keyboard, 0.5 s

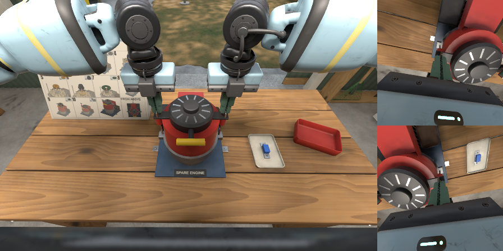R 100 318 310, 1 100 -1, 100 -1 -1, 3. L -86 318 311, 1 100 0, 100 -1 -1, 3. Base. Head 0 52. Camera 542, 0 79 62, 100 0 0

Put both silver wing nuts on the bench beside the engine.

R> r3 s1 x3 L> r3 x3
